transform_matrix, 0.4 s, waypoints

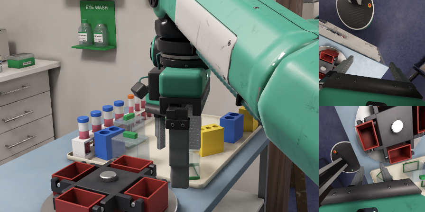R 465 -43 998, 1 0 -100, 91 -41 1, 47. L 379 328 1133, 0 0 -100, 0 100 0, 110. Base. Camera 306 843 1354, 20 -94 -28, -98 -20 -2
right matrix: 0.414 0.910 0.010 0.465 0.910 -0.414 -0.002 -0.043 0.002 0.010 -1.000 0.998; gripper: 0.047
left matrix: -1.000 0.000 -0.002 0.379 0.000 1.000 0.000 0.328 0.002 0.000 -1.000 1.133; gripper: 0.110
base: 0.000 0.000 0.000

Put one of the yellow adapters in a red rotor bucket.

right matrix: 0.540 0.842 0.004 0.449 0.842 -0.540 -0.009 -0.140 -0.005 0.008 -1.000 0.993; gripper: 0.064
left matrix: -1.000 0.000 -0.002 0.379 0.000 1.000 0.001 0.328 0.002 0.001 -1.000 1.133
